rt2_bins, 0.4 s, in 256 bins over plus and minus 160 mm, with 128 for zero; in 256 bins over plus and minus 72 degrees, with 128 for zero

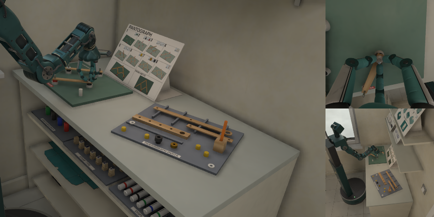R 558 -119 839, 0 0 -100, -99 -12 0, 17, tips 0 -18 152, 14 8 152, -14 8 152. Base. Camera -748 -718 1393, 89 16 -43, 23 -97 12

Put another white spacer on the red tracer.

0 128 128 130 128 128 128 210 128 128 129 128 128 128 128 128 128 128 128 128
